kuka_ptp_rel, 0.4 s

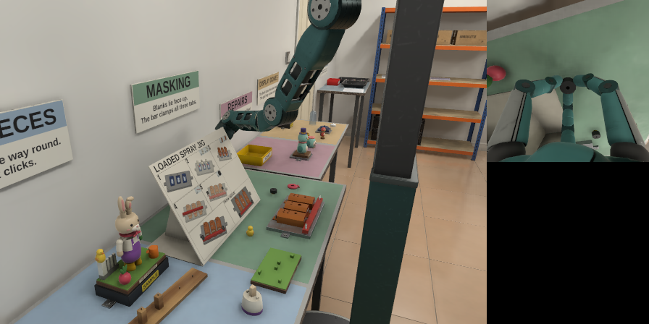R joints 28 25 55 41 -72 95, 505 -148 37, 0 0 -100, -68 -73 0, 21, tips 0 -19 152, 16 9 152, -17 10 152. Torso joints 811. Base. Camera -89 993 601, 36 -86 -36, -92 -39 0

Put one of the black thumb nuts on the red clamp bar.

PTP_REL {A1 6.84, A2 5.36, A3 2.21, A4 -1.53, A5 -20.43, A6 -14.58}
GRIP(6.7)
